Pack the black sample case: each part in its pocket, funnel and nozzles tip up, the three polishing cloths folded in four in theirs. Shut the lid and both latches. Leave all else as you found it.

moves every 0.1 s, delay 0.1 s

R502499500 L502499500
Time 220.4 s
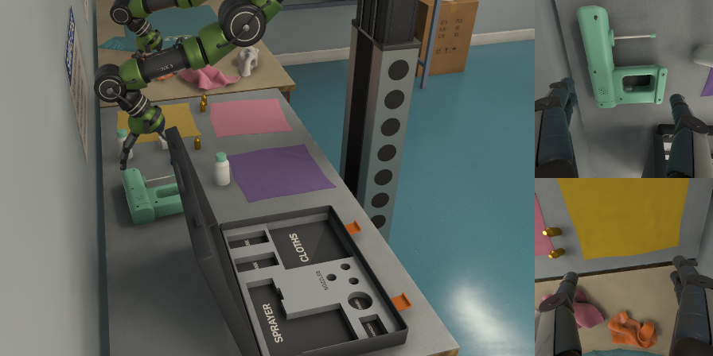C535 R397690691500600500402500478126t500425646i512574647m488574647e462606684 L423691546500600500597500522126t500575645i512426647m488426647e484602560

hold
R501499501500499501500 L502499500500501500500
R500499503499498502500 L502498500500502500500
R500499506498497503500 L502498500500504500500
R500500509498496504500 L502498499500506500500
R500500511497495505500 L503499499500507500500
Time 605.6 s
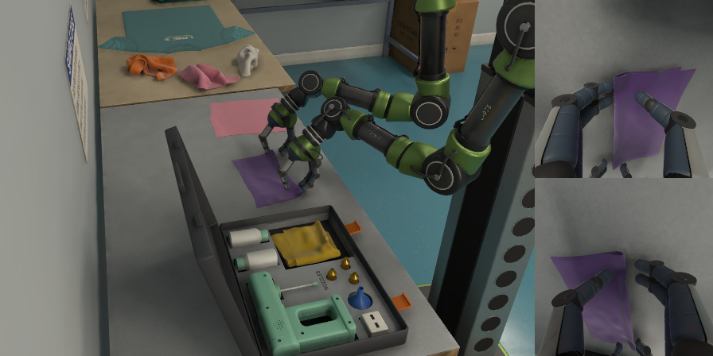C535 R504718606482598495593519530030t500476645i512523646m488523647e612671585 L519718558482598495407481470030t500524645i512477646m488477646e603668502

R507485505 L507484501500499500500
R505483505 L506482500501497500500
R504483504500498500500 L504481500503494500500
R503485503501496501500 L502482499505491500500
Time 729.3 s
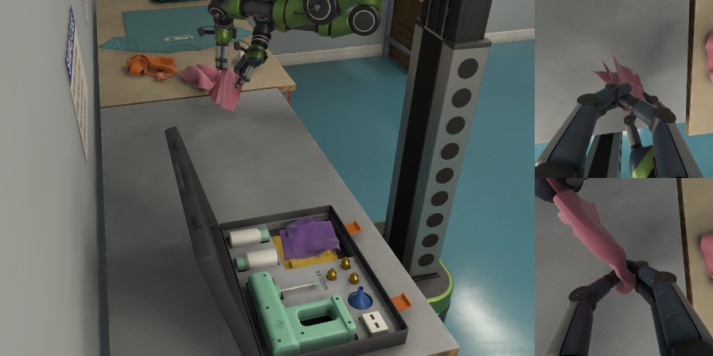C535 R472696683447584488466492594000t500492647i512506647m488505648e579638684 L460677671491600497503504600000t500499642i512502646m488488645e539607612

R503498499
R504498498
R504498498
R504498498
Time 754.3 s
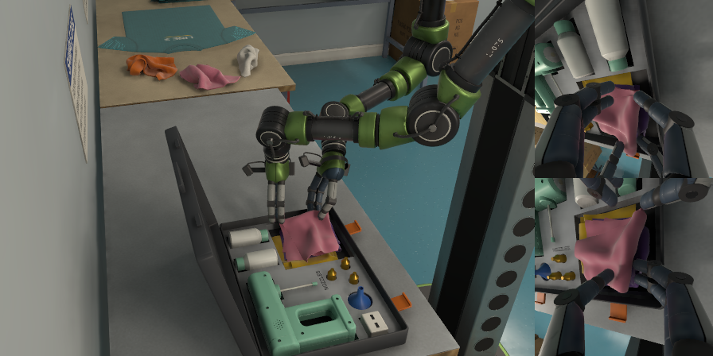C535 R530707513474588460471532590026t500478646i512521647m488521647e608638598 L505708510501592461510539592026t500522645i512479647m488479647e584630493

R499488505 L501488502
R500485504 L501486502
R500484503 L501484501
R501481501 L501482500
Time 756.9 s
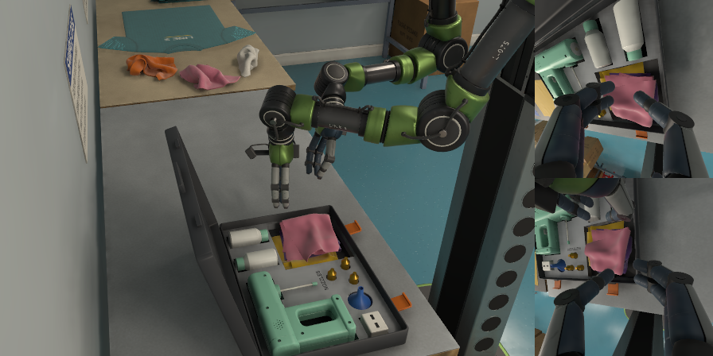C535 R529686528474588460471533590026t500478646i512521647m488521647e618636600 L508694506501592461510538592026t500522645i512479647m488479647e589632491

R491484519499497503500 L517504478
R489484517499496504500 L516504478
R485482514499495506500 L517504478
R483481511499493506500 L516504478
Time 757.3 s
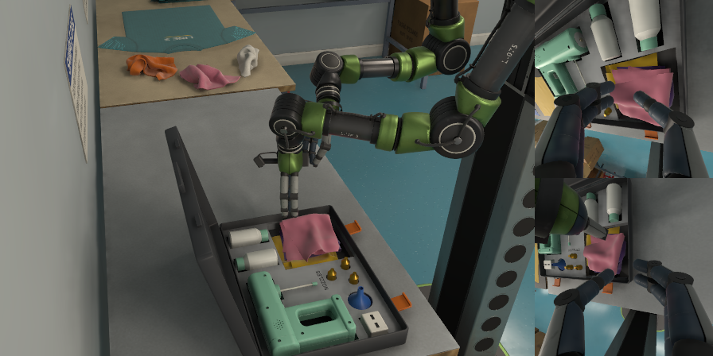C535 R526681534473586458467533588026t500478646i512521647m488521647e619636597 L513696499501592461510538592026t500522645i512479647m488479647e595635488

R481481509499493507500 L516506478
R480480509498492507500 L516507478
R480480509498492507500 L515509478
R479480509498492508500 L515511479
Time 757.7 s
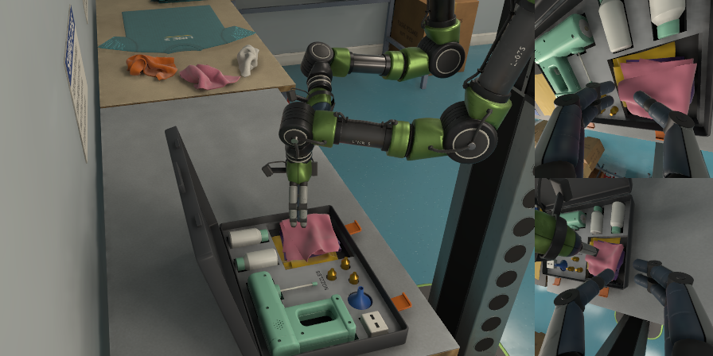C535 R520675537470583454457532585026t500478646i512521647m488521647e615637594 L518698492501592461510538592026t500522645i512479647m488479647e600636486

R479481508499493508500 L515512480
R479480508499493508500 L515512481
R480480508499493507500 L513512481
R480480508498492507500 L512512483
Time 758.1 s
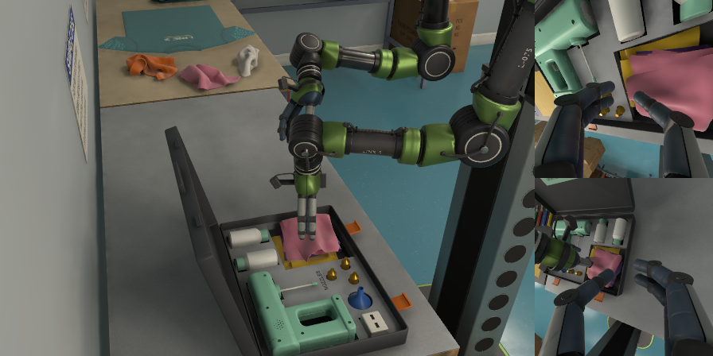C535 R513669540467580450448529580026t500478646i512521647m488521647e609638592 L522702486501592461510538592026t500522645i512479647m488479647e605637484

R481482508498492507500 L509513488
R482483508498493506500 L506513493
R485485506499494506500 L503513497
R488488505499496505500 L502513498
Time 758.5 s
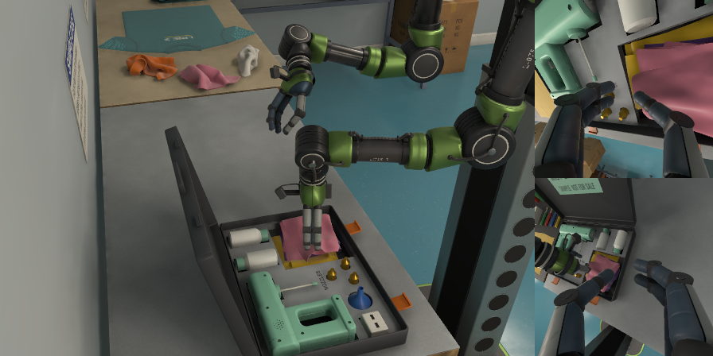C535 R506663542465576445440527575026t500478646i512521647m488521647e601638591 L525706482501592461510538592026t500522645i512479647m488479647e608638483

R492491504500497504500 L501512499
R495494503500498502500 L500510500
R497496501 L498508500
L497506501
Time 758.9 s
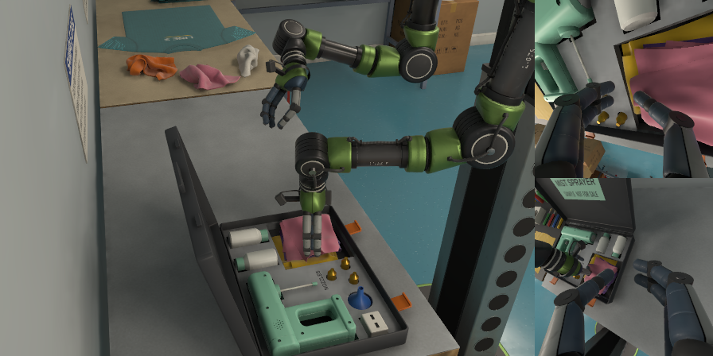C535 R503660543464574443436525573026t500478646i512521647m488521647e597639591 L525710482501592461510539592026t500522645i512479647m488479647e608638483

L496505501
R501499500 L496504501
L495504501
L496503501
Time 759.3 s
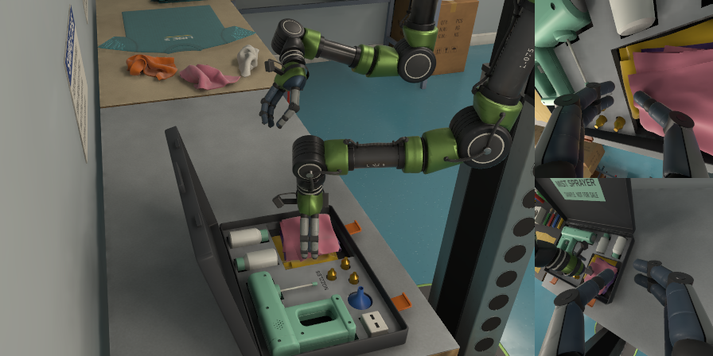C535 R503660543465574443436525573026t500478646i512521647m488521647e596639590 L523711482501592461510539592026t500522645i512479647m488479647e606637483

L496503501
L495502502
L495502502
L494501502
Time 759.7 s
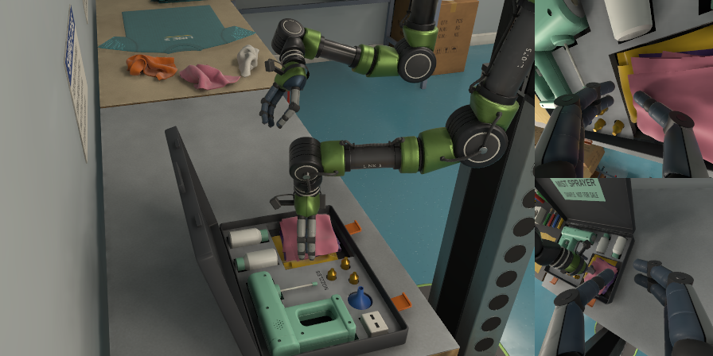C535 R503660543465574443436525573026t500478646i512521647m488521647e597639590 L522713482501592461510539592026t500522645i512479647m488479647e604637484

L494501502
L495501502
L496501503
L496500504
